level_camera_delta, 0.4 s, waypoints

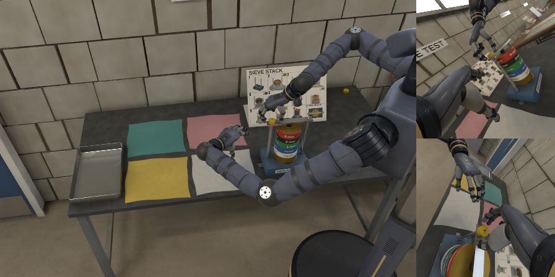R 241 1039 1197, 0 100 0, -98 0 18, 45, tips 15 17 124, 24 77 125, 6 77 126, -10 40 66, -22 39 59. L 102 1102 1119, 38 82 43, -54 58 -61, 96, tips 15 12 123, 21 -106 124, 4 -106 125, -13 -107 122, -28 -104 102. Base. Camera 1324, -2 69 72, 100 3 0

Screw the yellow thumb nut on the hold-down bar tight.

R500500500500500500490t500505500i500496500m500494499r500500500l500500500 L500500500i500500500m500500500 B500500500
